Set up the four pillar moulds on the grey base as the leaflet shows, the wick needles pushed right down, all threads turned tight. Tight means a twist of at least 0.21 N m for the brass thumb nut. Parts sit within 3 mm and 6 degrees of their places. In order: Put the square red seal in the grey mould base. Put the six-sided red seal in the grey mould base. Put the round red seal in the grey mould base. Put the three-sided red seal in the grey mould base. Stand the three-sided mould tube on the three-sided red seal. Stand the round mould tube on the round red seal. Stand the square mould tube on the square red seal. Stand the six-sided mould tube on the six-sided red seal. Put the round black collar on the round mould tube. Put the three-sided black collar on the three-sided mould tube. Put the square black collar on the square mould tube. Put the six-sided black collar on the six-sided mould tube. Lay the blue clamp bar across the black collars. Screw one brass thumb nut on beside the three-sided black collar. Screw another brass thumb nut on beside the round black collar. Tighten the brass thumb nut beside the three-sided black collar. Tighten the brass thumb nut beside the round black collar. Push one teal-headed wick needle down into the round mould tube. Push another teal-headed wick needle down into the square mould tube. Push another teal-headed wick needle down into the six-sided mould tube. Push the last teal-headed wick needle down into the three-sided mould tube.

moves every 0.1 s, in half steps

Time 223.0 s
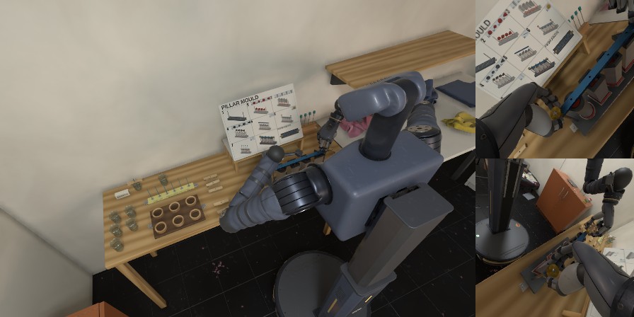C546 R597734484501600501422501437021t514529624i524565625m506566625r490540561l479540555e679670463 L527733454499600499497499400021t517470624i524435625m506434625r490459560l479460555e477710371

R499500497499602502500t503518494i498491498m500492497l500500498 L496500498499606497500t500483495i499508498m500509497l500500498
R498500499501592503500t504516495i498493498r500501497l500500498 L497500501501600498500t499484495r500499497l500499498
R498500499502584501500t505515496i499494499m499493498l500501498 L497500501501600498500t499485496l500499498
R498500499500576500500t504510498i499496499m500496499r500501498l500501498 L497500501499602497500t498487496i499506498m500508498r500499498e490472542
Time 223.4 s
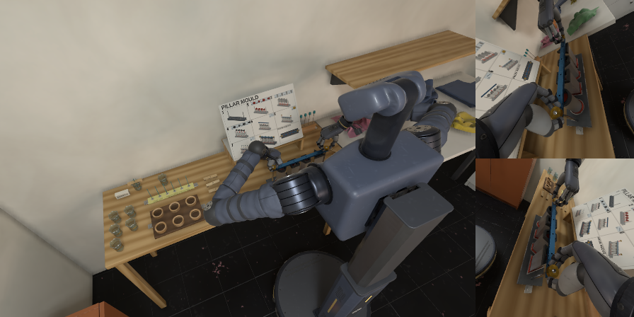C546 R597734484501600501400501502021t513529624i524564625m506565625r490541558l478540553e691666455 L526733454499600500428499430020t517470624i524436625m506434625r490458557l478459552e467697373

R498502499500572500500t504508498i499497499m500497499r500501498 L496502503499606497500t498488497i499505499m500507498r500499499l500499499
R498502499500572500500l500501499 L496502503499612497500t498490497i499504499m500506498
R499502497500576500500t504510497r500501499 L498500504501612498500t498491497m500505498
R498502499500580500500t504511497i499496499m500495498r500501499 L498500504500612500500t498492498i499504499
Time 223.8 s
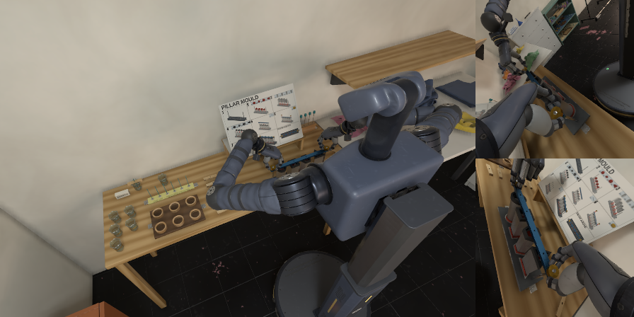C546 R597734483501600500416500554022t514529624i524565625m506566625r490542556l478542551e693668452 L526733454500600500400500503021t517471624i524435625m506434625r490458556l478458551e470694388

R496500498500590500500t504513497i499495499m500494498 L499500502500610500500t497492498m500504499
R496500500500602500500t504514496i499493498m500492497 L501500503498610499500t497491498m500505499e544466590
R496500500500610500500t504514496 L501500503498582499500t497489497e528460568
R496500500501614498500 L501500503498538499500
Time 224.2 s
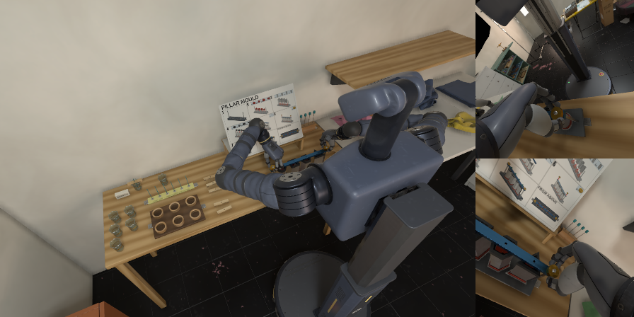C546 R597734483499600500473500596021t514529624i524565625m506566625r490543556l478542551e685679456 L526733455500600500428500569021t517471624i523435625m506434625r490458556l478458551e477687405

R496498500501586498500i499494499m499494498 L502500501500510500500t497490497
R496498500499540497500 Lt497491498
R498500499499510497500e485502508 L502500501
Rt505513497 Lt498492498
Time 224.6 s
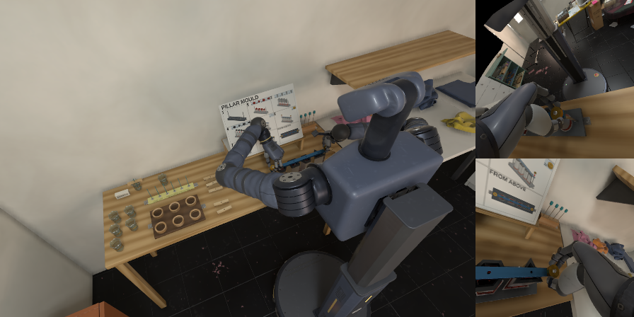C546 R596734483500600501511500599021t514530624i524565625m505566625r490543556l478542551e675687459 L526733455500600500431500572022t516471624i523435625m506434626r490458556l478458551e478686406

Rt505512497i499494498 Li500503499
Rt504511497i499495498m501495498 Lt498493498m500504498
Rt502505499i499498499m500497499 Lt499497499i500501499m500502499
Rt499500500i500500501m499500500 L502500501500502500500t500501500i499500500m500500501
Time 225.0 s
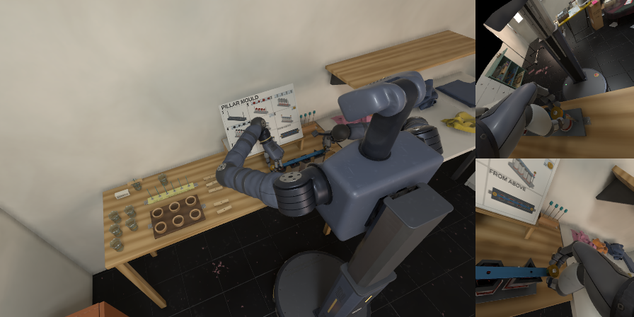C546 R596734483500600501511499599022t514529624i524565625m505566625r490543556l478542551e675686459 L526733455500600500431500572022t516471624i524435625m506433625r490458556l478458551e478686406

R497500501498472499500t500498500i500502500m499502500 L502500501500476500500t500502500i499498500m500499500
R500500500498424499500m500502500 L502500501500432500500t500502500i500498500m500498500
R503500499498396499500 L501500498500404500500
R505500498500390500500i500501500m501500500 L500500496500400500500
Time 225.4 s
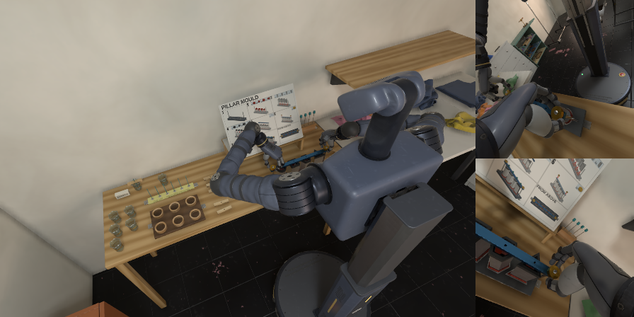C546 R596734483501600500456501590026t514526624i524567625m505568625r490543556l478542551e685678455 L526733455499600500404499529027t516474624i524433625m506431626r490458556l478458551e473689397

R504500500500398500500m500499500e553432480 L499500497501406498500
R504500500500412500500 L501500498501416498500t499501500r500501502l500501501
R504500502499422502500 L500500500500422500500i500499500r500501504l501502503
R501500503497426501500 L501500498500422500500l501502506e477500445
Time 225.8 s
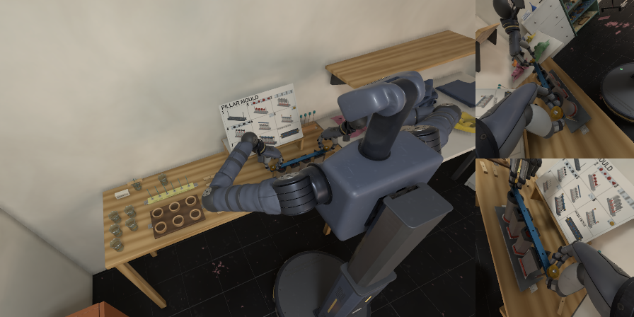C546 R597734484501600500411501545027t514527624i524570626m505568625r490543556l478542551e693667452 L526733455499600500406499467028t516474624i524432625m506431626r490459559l478460553e466692382

R502500501499430502500 L503500499500418500500r500501506
R501500498500430500500i501496500 L503500499500418500500r500501505
R501500494498426499500 L502498496501420498500r500501505l500500502
R499500488498424499500i501493499 L502498496501424498500r500500502l500500502
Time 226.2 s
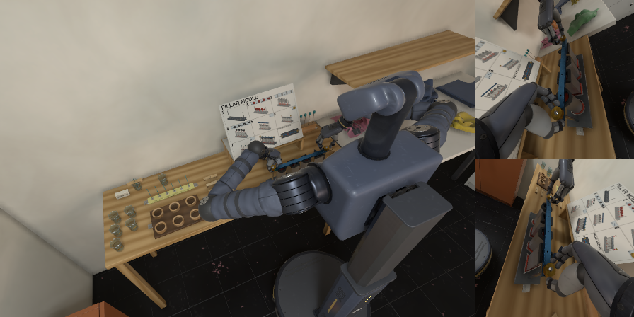C546 R597733486500600502400500495029t514527624i522573626m505567625r490543556l478542551e691665456 L526734455500600499441500419028t515475624i524432625m506431626r490460565l479461558e464693373

R499500484497444501500i502491498 L502498496500446500500r500500501
R502500479496472500500i503491498 Lr500500501
Ri503491498 L501496494502496501500
Ri503491498
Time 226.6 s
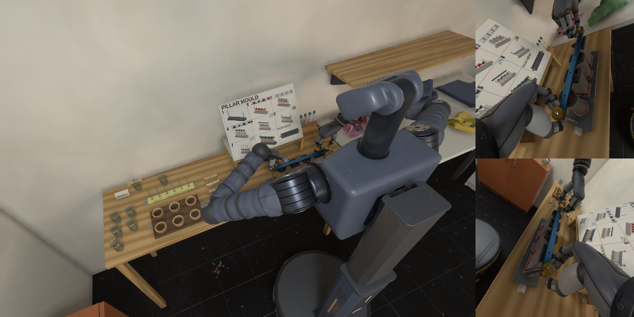C546 R596734487499600502402499478027t514527624i521571626m505567625r490543556l478542551e688667458 L526734455500600500455500410029t515475624i524432625m506431626r490460566l478461559e465696371

Rt501500500i504492498m501499500r500498505l501498504 Lt499500500m500502499
Rt501503500i503492499m501496500r500498510l501497509 Li500504500m500506499
R508500475495496497500i503493499 Lm500505500
Li500504500
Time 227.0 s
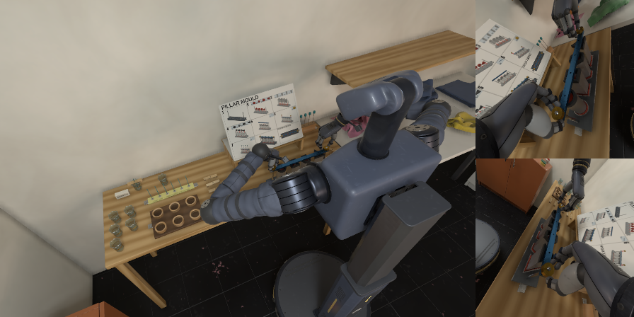C546 R596733487499600502402499479024t515529624i521571626m506564625r490540565l479539559e688667458 L526734455500600500455500411025t515475624i524435625m506436625r490460566l478461559e465696371

Rt500499500i503496499m501500500r500500502l500500501 Lt501495499i500501500
R508500475496508495500t501507499i502492498m500497499r500500499l500500499 L501498494500514500500t502483496i499506498m500506497r500500498l501500499
R508500475495530497500t502516495i502488497m500493497r500500497l501500497e517486489 L501498494500536500500t503473491i498511496m500511494r500500497l501500497
R507500477496544498500t503525491i501482495m499488495 L501496494502548501500t502472490i498513496m500512494
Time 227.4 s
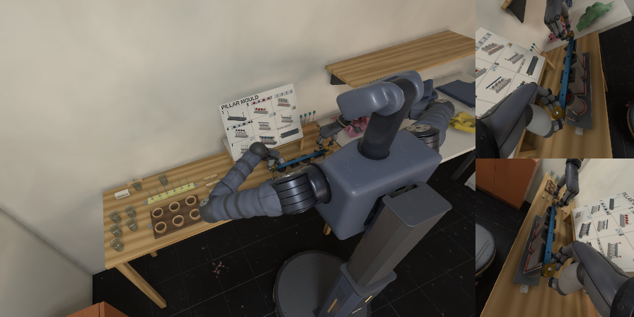C546 R596734486499600502400499495019t512532623i521571626m506559623r490541564l479539558e689665457 L526734455500600499441500420020t516471624i524435625m506437624r490460564l479461557e464694372

R504500479496546498500i501482495r500500497l501501497 L503496495502550501500i498514496m500512495r500500497
R501500480496548498500t506519493m500495498r500500497l501500497 L503496495500550500500t501475491i498513496r500500497l500500498
R498500479496550498500t507509498i501490498m500501501 L502496496500552500500t501476492i498512496m499511496l500500498
R497498480498550499500t507506499i500492498m500502501r500500497l500500498 L500496496501552498500t501478493i498510497m499510496r500500497l500499498
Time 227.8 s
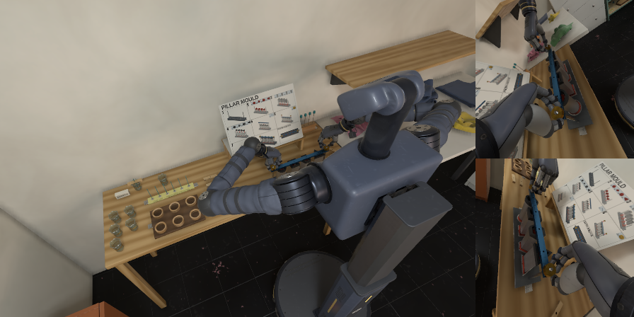C546 R597734486500600501405500532010t507536622i524565625m506556622r490540561l480539555e693664454 L526734455500600500415499448020t515472624i524436625m506437625r491460561l479460555e463691377

R497498480498550499500t509504500i500494499m500502502l500500498 L500496496501552498500t501481494i499509497m500508497r500500497l500499498
R496500482498550499500t509502500i499496499m500503502r500501497l500500498 L500496496500552500500t500484495i499507498m501507497l500499498
R495500484498552499500t509500501i499497500m501503502l500501498 L500496496500552500500t500486496m501506498r500499498l500499498
R494500486500552500500t509499501i500498500m501503501l500501499 L500496496500550500500t500487496i499506498l500499498
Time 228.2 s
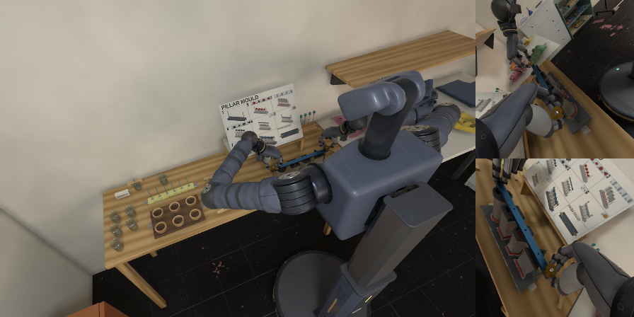C546 R597734485501600500424501564015t507533623i523566626m506560624r491541558l479540552e693667453 L526734455500600499401500483021t515472624i524436625m506437625r491460558l479459552e465690384

R493498487499552502500t509499501i500499499r499501501l500501500 L500496496500550500500t500487497m500506498r499499499
R493498487499552502500t508499500i500499499m500501500r499500502l500500502 L499498497502552501500r499499499
R492498489500552500500t508500501i500500499r500500503l500500503e471528517 L499498497502552501500t500485496i499507498m500507497
R492498494502552501500t504505499i500499500m500497499r500500503e465528520 L497496496500550500500r500499499
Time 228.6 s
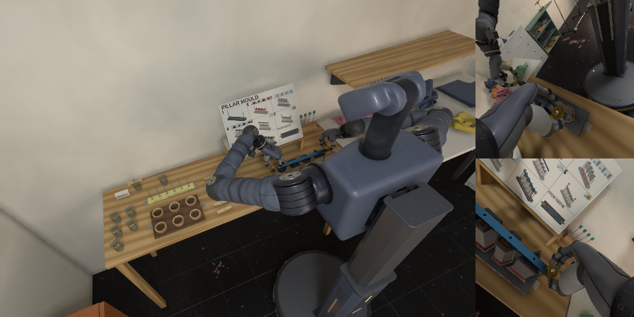C546 R597734484500600500453501588023t512528624i524567625m506564625r490541560l478540554e689672454 L526734455500600500402500521021t516472624i524436625m506437625r490459557l478459551e469689392

R492498494502552501500t502510498i500497500m500494498r500500501 L497498496500550500500
R496500495500554500500t501517496i499492499m500492497r500500499l500500499 L497498496500552500500
R496500495500554500500t502518495i499491498m500490496r500501497l501501498 L496498498499552502500t498485496m500506497r500499499
R495498497501554498500t504515496i499493498 L496498498499552502500
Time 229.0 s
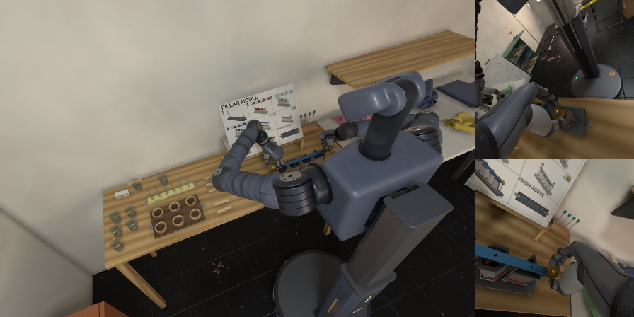C546 R597734484500600500489500599020t507530623i524564625m507565625r490542559l479541554e682679458 L526734455500600500417500556021t518472624i524435625m506437625r490458556l478459551e474687401

R495498497501552498500t506513497i499495499m499491497r500501497l501501498 L496498498500550500500
R496498495503538499500t507510498i499497499l500501498 L497498496500536500500t496486496
R496498495502518501500t508509498i499498499m499492497r500501498
Rt508508498i499499499 Lt493486496m500506498
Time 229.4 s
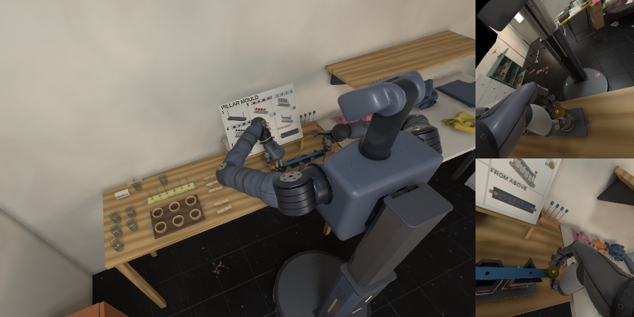C546 R596734484500600500510500599020t506530623i524564625m506565625r490543557l478542551e675684460 L527734455500600500431500572021t519472624i524435625m506437625r490457556l478459551e478686406

Rt508507499 Li499509498
Rt507507499 Lt495487496i499508498m500505498
Rt503503500i500499500m500496499 L496498498500502500500t497494498i500503499m500502499
R496498498500504500500t499500500i501500500m500501500 Lt501500500i500499500m500499500
Rt500498500i500501500m500502500 Lt500502500i500498500m500498500
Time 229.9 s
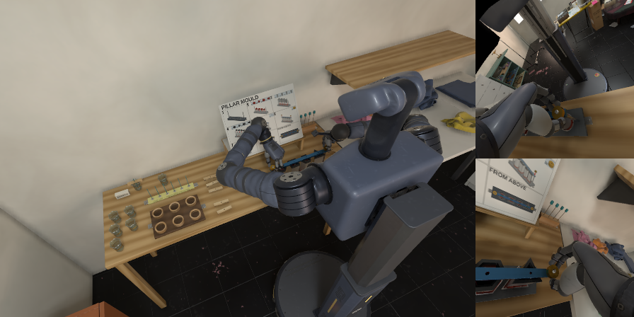C546 R596734484501600499511501599022t506529623i525565625m506566626r490543556l478542551e675684460 L526733455501600500431501573023t519473624i524433625m505436625r490457556l478459551e478686406

R496498498502502501500t500497500i500503500m500503500 Lt500503500i500497500m501497500
R496498498502500501500t501496500i500504500m500503500 Lt499504500i500496500m501496500
R498498499500498500500t503495500i500504500m500504499r500499502l500499501 L498500499499498502500i500498500m500497499
R500500500500466500500t506496500m500503499r500498506l501498505e531472493 L498500499499464502500t500502500i500499500
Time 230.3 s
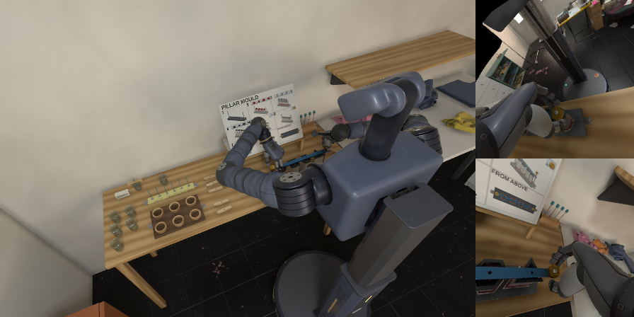C546 R596734483500600500507500600031t508524623i524570625m506570625r490542557l478541552e674684460 L526733455500600499429500570031t519477624i524430625m506432625r490457556l478459551e478686406

R499500502500420500500t507498501r500499505l500499503 L501502498502418501500t499501500m500498500r500500503l500500502
R503500499500394500500r500499502l500499502 L500500496502394501500t498500500r500501504l500501503e447516416
R505498496500390500500t503500501m500500501r500500502l500498503 L500498496501390498500t497500500m500498501l501503504
R503496499501418503500l501498503 L501498498501416498500i500499500m500499500r500502506l501502505
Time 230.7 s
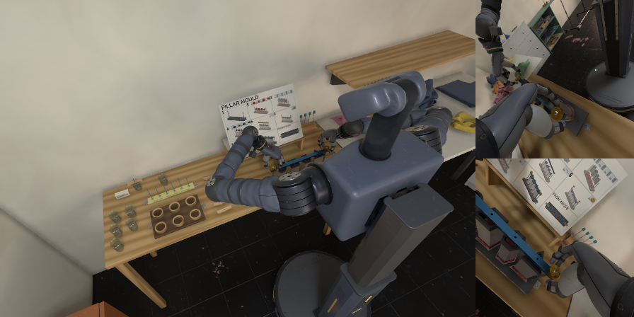C546 R596734483502600500439501579033t514523624i524570625m506572625r490541562l478539556e689672455 L526733454499600500400499504032t516477624i524430625m506430625r490459560l479461555e469689391

R501496503501460503500t501500500r499500503 L502500501501460498500l500500503
Rt501500500l500500502 L501500503t499500500r500501505l500500503
Rr500500502 Lr500500502
Lr500500502l500500502
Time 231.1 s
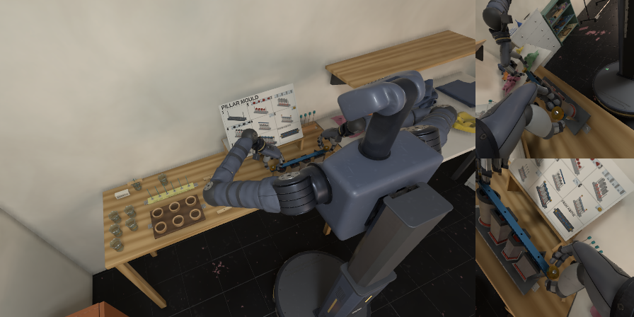C546 R596734484501600500431501572033t515523624i524570625m506571626r490541565l478538559e691669454 L526733455500600500400500494033t515477624i524429625m506430625r490460565l479461558e467690387

Rr500499501
Rr500499501l501501501
Ll501500501
Rt500504500i499497500m500495499 Lt500496500i500504500m500503500
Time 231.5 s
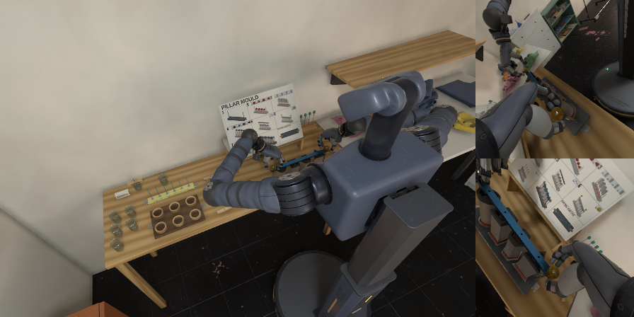C546 R596734483501600500431500572033t515523624i524570625m506571626r490540566l479539560e692669454 L526733455500600500400500494033t515477624i524429625m506430625r490460566l479461559e467690387

Rt500505500i499496500m500494499 Lt500495500i500505500m500504500
Rt500505500 Lt500495500i500505500m500504500
Rt501500500i500496500m500495500 Lt500496500i500505500m500504500
Rt500499500i500496500m500501500 L500500500500498500500t500501500i500504500m500504500
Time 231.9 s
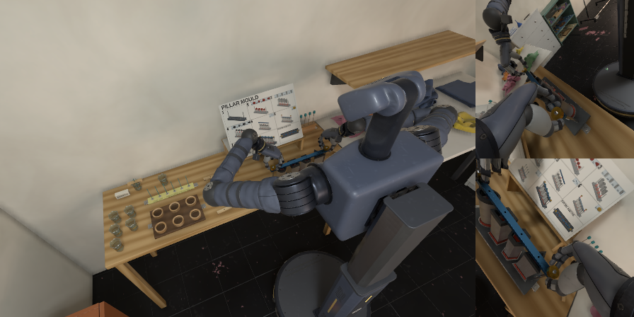C546 R596733483501600500431500573025t515526625i523565625m506566625r490540566l479539560e692669454 L526733455500600500400500494024t515473625i524435626m506434625r490460566l479461560e467690387

Lt500494498i499503499m500502499l500500499
R500500500500502500500t501510498i500498499m500496498r500500499l500500499 L500500500500502500500t501482494i498507497m500506497r500500497l500500498
R500500500500520500500t501518495i499495498m500492497r500500497l500500497 L498500499500520500500t503471490i498512496m500511495l500500497
R498500499500538500500t501516496m500493498 L500498500500538500500t503471490i498513496m500512495r500500497
